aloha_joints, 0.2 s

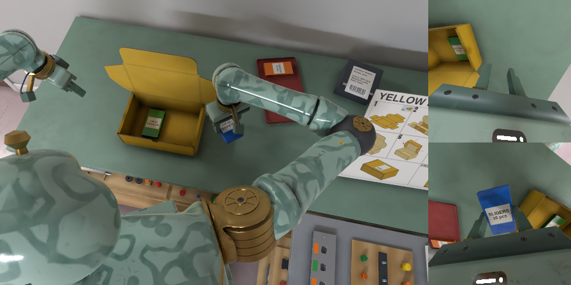R joints 64 72 -62 125 116 -112 76, 385 -327 120, -1 1 -100, -18 98 1, 54. L joints 102 18 -98 67 127 -86 24, 604 65 171, 6 -24 -97, 75 66 -11, 35. Torso joints 303. Base. Camera 15 -166 903, 38 -13 -92, -31 -95 0
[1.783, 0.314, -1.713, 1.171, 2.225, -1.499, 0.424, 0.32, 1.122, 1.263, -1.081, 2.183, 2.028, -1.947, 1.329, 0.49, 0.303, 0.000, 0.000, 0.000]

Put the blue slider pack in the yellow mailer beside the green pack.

[1.783, 0.314, -1.713, 1.171, 2.225, -1.499, 0.423, 0.32, 1.188, 1.137, -1.134, 2.143, 2.042, -2.007, 1.600, 0.37, 0.303, 0.000, 0.000, 0.000]
